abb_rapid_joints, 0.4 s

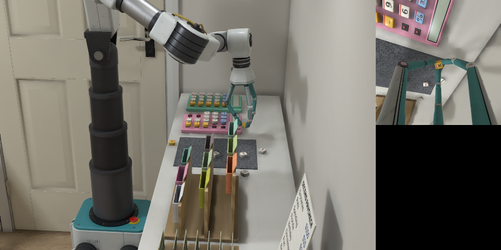R joints 63 31 -97 107 55 -82 92, 508 -74 66, 10 -8 -99, 98 -17 11, 22, tips 0 -18 200, 15 9 199, -15 9 199. Torso joints 487. Base. Camera 464 -1842 853, -8 91 -41, 100 9 0
MoveAbsJ [63.3,31.1,-97.0,107.3,54.5,-81.8,92.1], vmax, fine, tool0;
g_MoveTo 22.4;
Set_thumb [0.0,-17.9,199.6];
Set_index [14.8,8.7,199.5];
Set_middle [-15.4,8.8,199.5];
Set_torso [487.5];
Set_base [0.0,0.0,0.0];

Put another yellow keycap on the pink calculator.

MoveAbsJ [55.2,24.9,-94.5,115.3,50.6,-95.3,134.3], vmax, fine, tool0;
g_MoveTo 7.6;
Set_thumb [0.0,-15.1,198.9];
Set_index [11.4,6.9,198.1];
Set_middle [-11.9,6.3,198.1];
Set_base [-0.2,0.0,0.0];
